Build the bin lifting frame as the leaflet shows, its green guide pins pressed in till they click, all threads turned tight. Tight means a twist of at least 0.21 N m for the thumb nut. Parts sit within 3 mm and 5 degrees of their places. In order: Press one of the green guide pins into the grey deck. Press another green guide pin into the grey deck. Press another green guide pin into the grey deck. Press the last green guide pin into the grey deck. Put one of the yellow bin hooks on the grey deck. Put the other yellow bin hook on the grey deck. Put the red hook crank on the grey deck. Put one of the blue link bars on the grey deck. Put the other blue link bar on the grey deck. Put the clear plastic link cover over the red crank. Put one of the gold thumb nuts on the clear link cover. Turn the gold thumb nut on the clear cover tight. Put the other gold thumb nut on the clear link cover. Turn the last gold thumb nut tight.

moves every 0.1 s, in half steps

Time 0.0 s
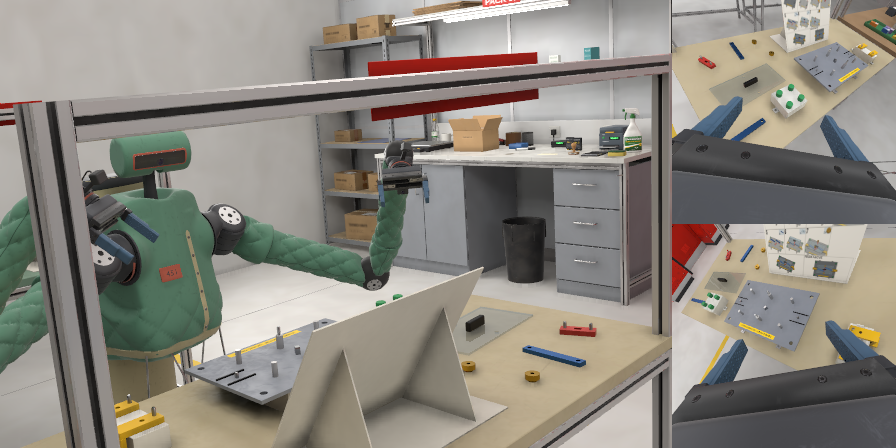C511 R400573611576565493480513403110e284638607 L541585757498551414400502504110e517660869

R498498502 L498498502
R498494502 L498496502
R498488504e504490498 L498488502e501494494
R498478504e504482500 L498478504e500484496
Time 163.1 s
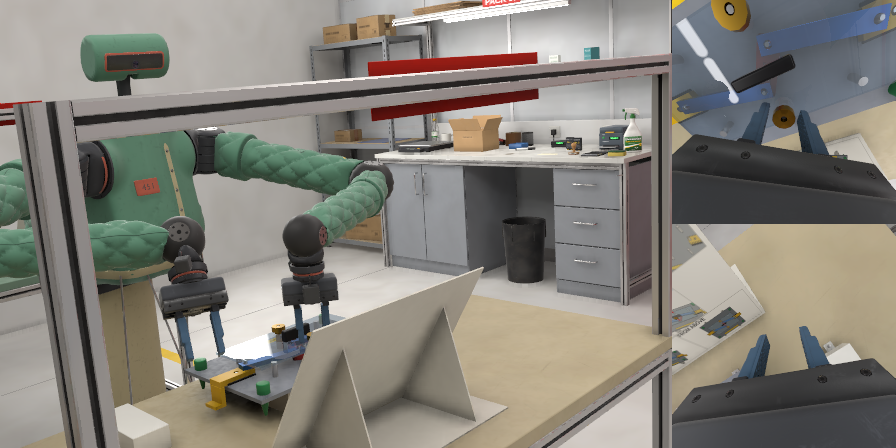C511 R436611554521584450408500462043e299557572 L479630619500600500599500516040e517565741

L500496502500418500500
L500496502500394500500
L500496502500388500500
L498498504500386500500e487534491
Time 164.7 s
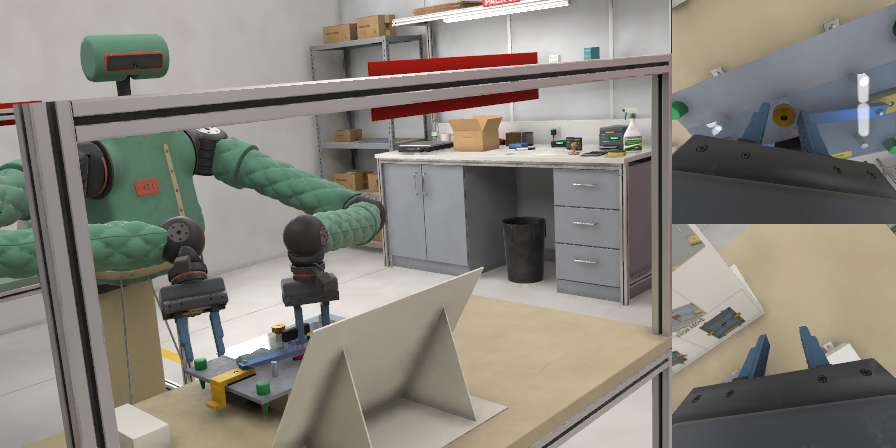C511 R436611554521584450407500462043e299557572 L479630619500600500402500481040e510587741

L498496504500388500500
L498498502500388500500
L498498502500386500500
L498498502500386498500
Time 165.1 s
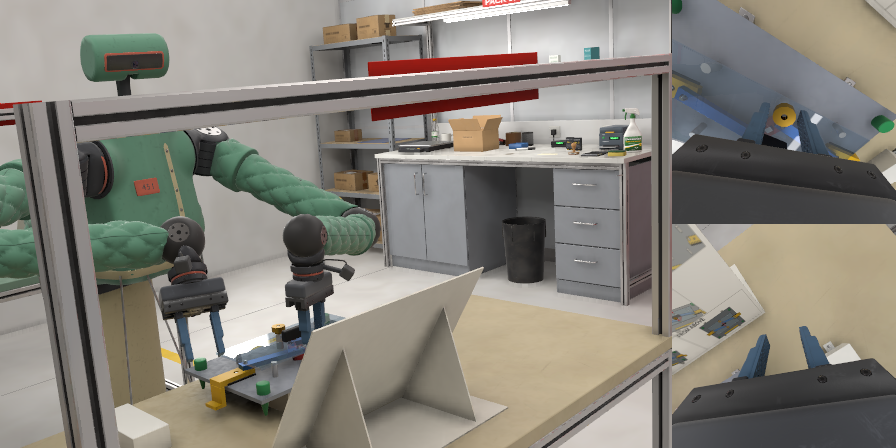C511 R436611554521584450407500462043e299557572 L479629619500600500458500409040e506596741

L500498504500388498500e468544485
L500496502500390500500
L498498502500388500500
L498498502500388500500
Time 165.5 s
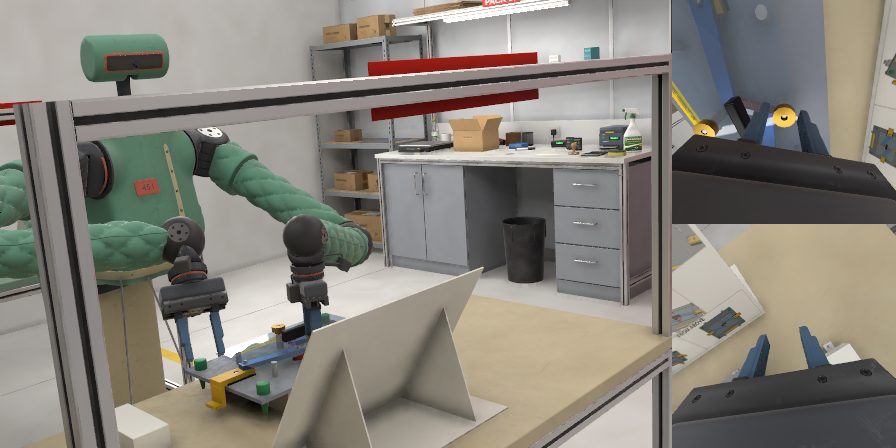C511 R436611554521584450407500462043e299557572 L479629619500600500530500405040e500605740

L498498504500392500500e458544484
L498496504500426498500
L498498504500470498500
hold
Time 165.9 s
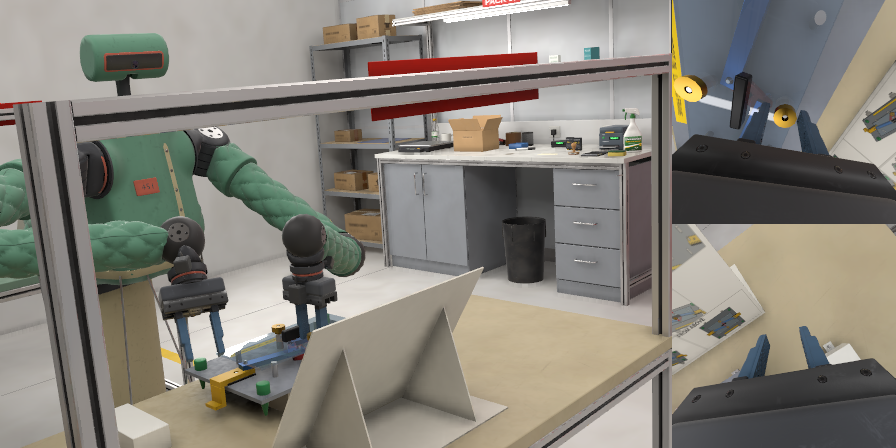C511 R436611554521584450408500462043e299557572 L478630619500600500575500434040e495612739

hold
L500496502500502500460
hold
hold
hold
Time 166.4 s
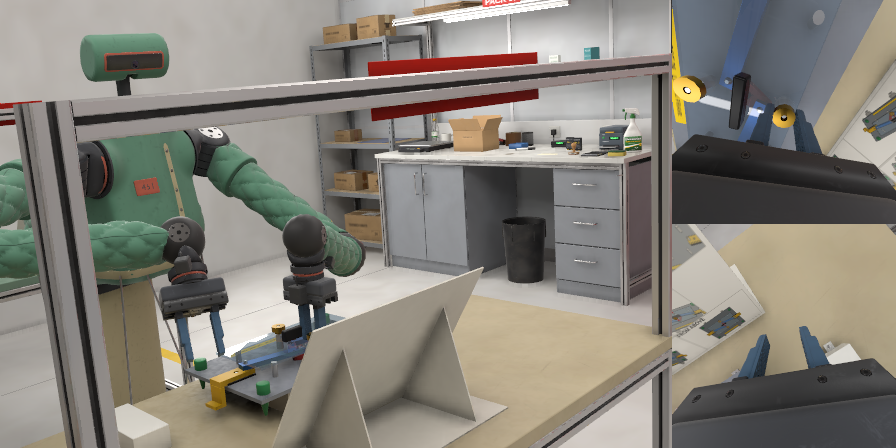C511 R436611554521584450408500462043e299557572 L479629619500600500574500433028e495612739

hold
hold
L498498504500502500500
L498498504500536500500
L498498504500582500500
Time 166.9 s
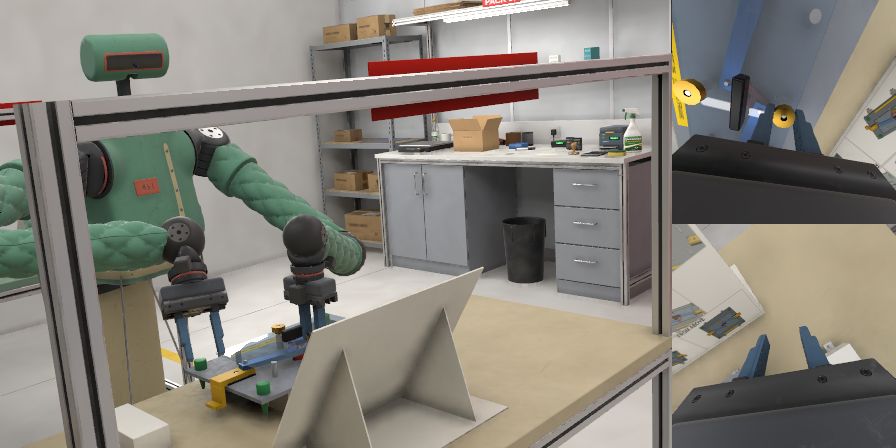C511 R436611554521584450408500462043e299557572 L479629619500600500568500426027e496610740

L498498504500608500500
L498498504500612500500e526456496
L496498504500612500500
L496498504500610500500
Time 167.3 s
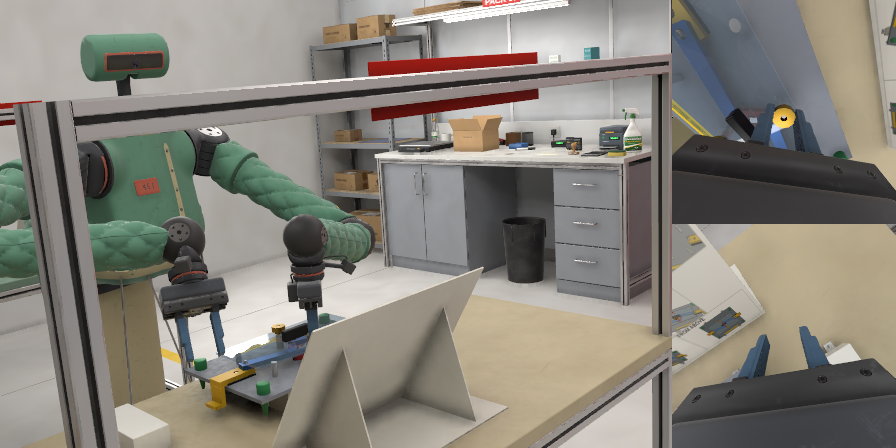C511 R436611554521584450408500462043e299557572 L479630619500600500493500400027e503601741

L496498504500612500500
L496498504500612500500
L497498506500612500500e513466491
L497498506500612500500
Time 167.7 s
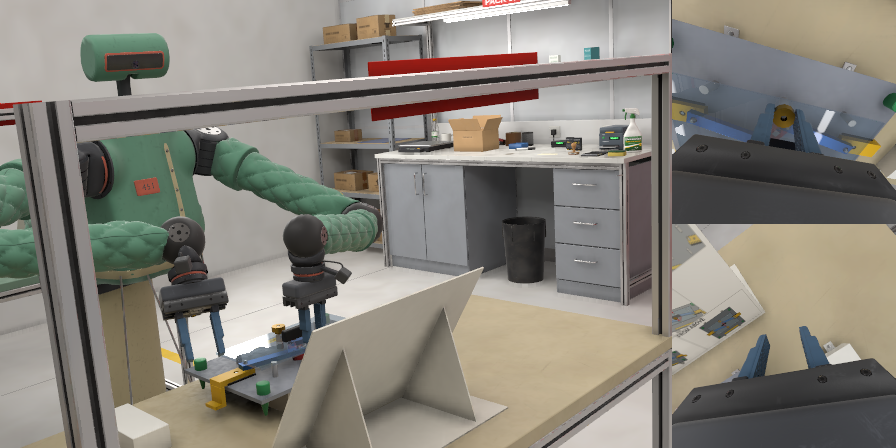C511 R436611554521584450407500462043e299557572 L479630619500600500422500437027e508592741

L497498506500612500500
L499498506500614498500
L499498506500612498500
L499498506502612500500e503474488
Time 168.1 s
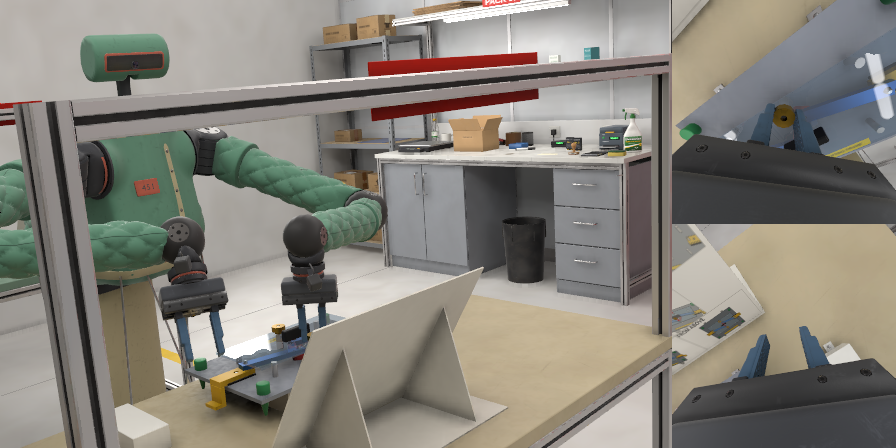C511 R436611554521584450407500462043e299557572 L479630619500600499401500515027e512584742

L499498506502612498500
L499498506500612498500
L499498506500612500500
L499498506502614500500
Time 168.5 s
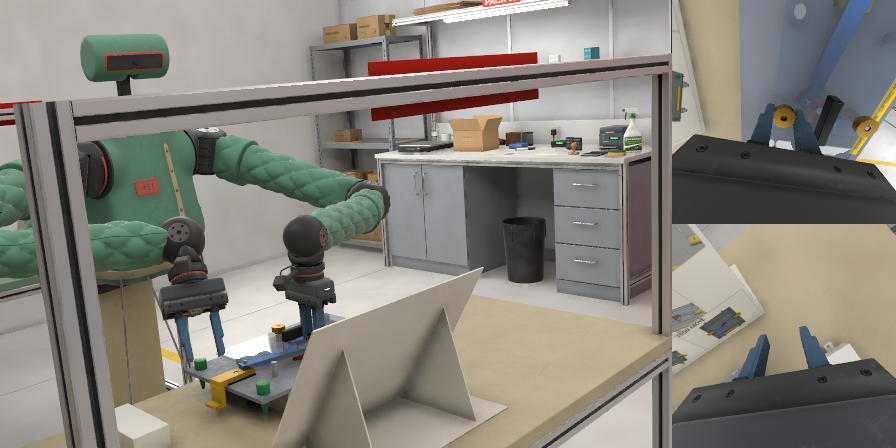C511 R436611554521584450408500462043e299557572 L479630619500600500444500583027e514577741

L499498506500612498500
L498498504500612500500e499482488
L501496506502612500500
L500496504500614498500
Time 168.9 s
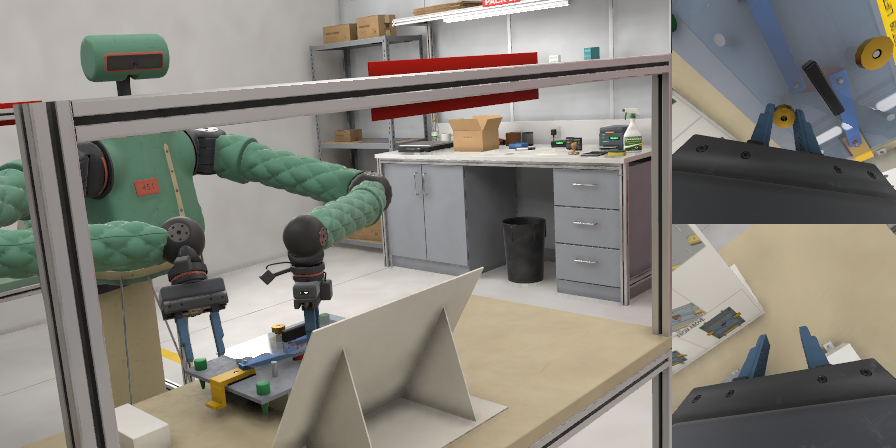C511 R436611554521584450408500462043e299557572 L479630619500600500514500599027e515572741

L500496504500610498500
L500496504500610498500
L498496504500612498500
L498498504500610498500e495490484
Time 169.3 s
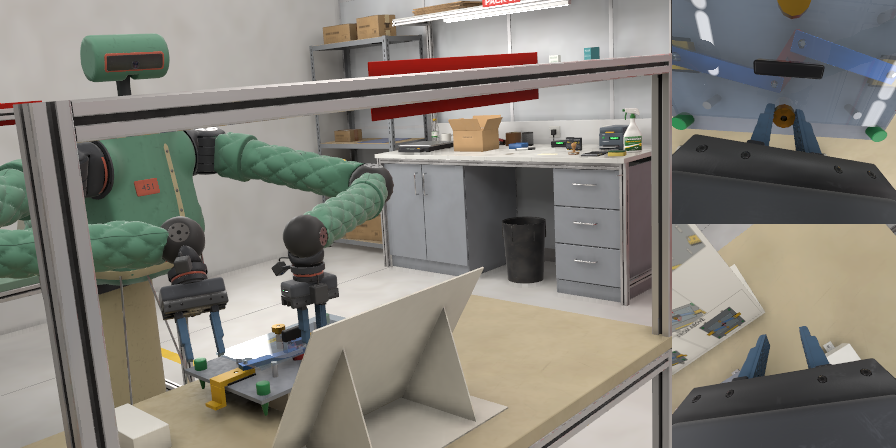C511 R436611554521584450407500462043e299557572 L479630619500600500588500548027e517566741

L498496504500574498500
L498496504500528500500
hold
hold
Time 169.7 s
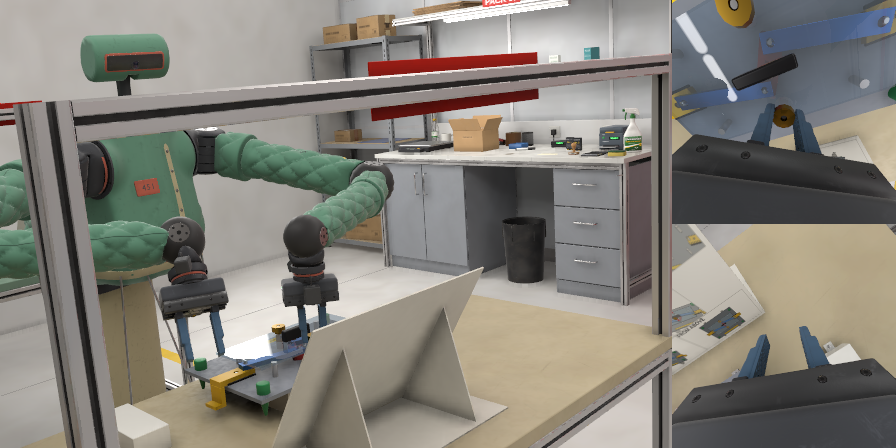C511 R436611554521584450407500462043e299557572 L479630619500600500599500517027e517565741

L498496504500500500513
hold
hold
hold
L500498502500496498500
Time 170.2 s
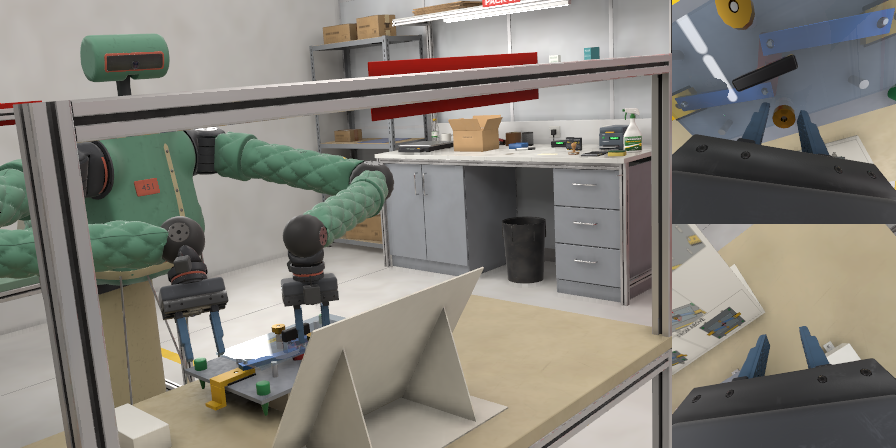C511 R436611554521584450407500462043e299557572 L479630619500600500599500517040e517565741

L500498502500466500500
L498498502500426500500
L500498502500402500500
L500496502500396500500
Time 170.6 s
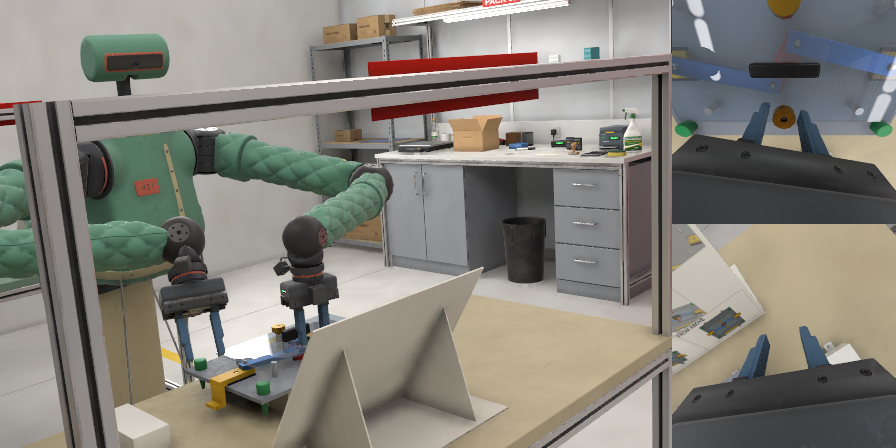C511 R436611554521584450407500462043e299557572 L479630619500600500581500559040e516567741

L500496504500398500500
L498496504500398500500e487532491
L498496502498394500500
L498498502500396500500
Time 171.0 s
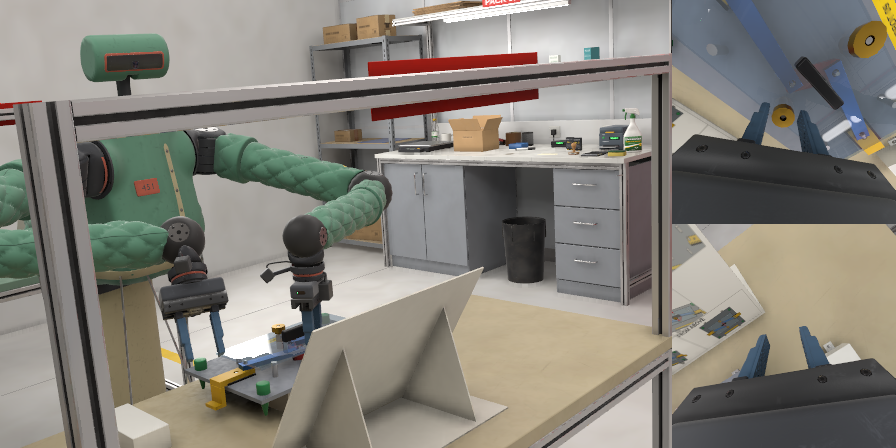C511 R436611554521584450408500462043e299557572 L479630619500600500516500599040e515572741

L498498502500396500500
L500498502500396500500
L500496504500396498500
L498496504500396500500e485532493
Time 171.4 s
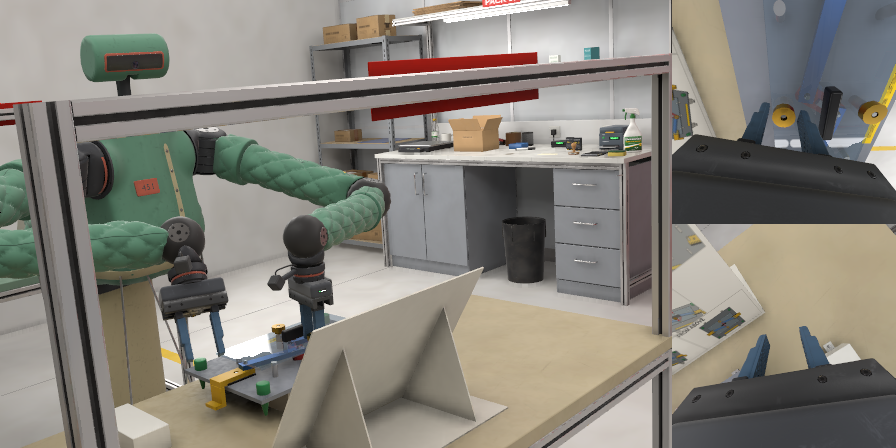C511 R436611554521584450408500462043e299557572 L479630619500600500451500587040e514577741

L498498504498398500500
L500498504500398498500
L500498502500396500500
L500496502500398500500e479538486
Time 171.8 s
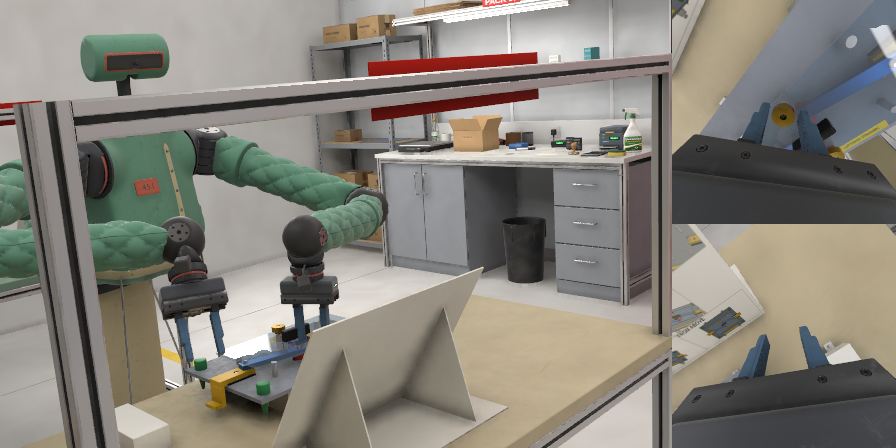C511 R436611554521584450407500462043e299557572 L479630619500600500404500528040e512583741

L498498504500398500500
L498496502500398498500
L498496502500398498500
L498498502500398500500
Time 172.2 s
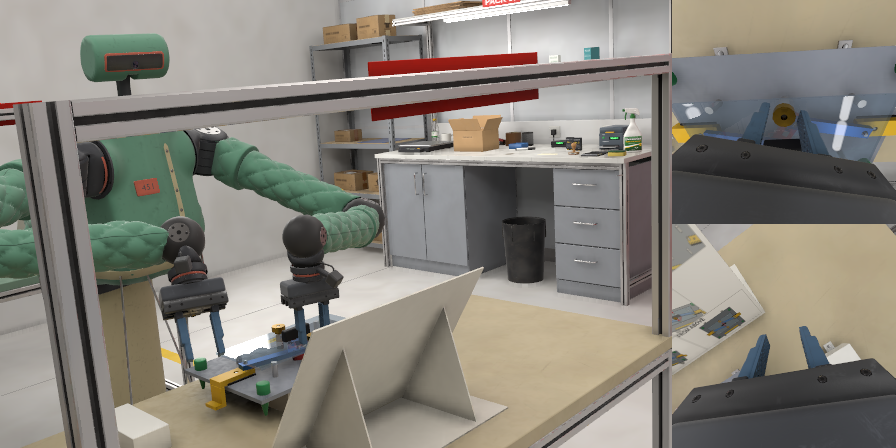C511 R436611554521584450407500462043e299557572 L479630619500600500411500454040e509590741

L498498502498396500500
L500496504500396500500e473542488
L500496504500396500500
L500498502500400500500
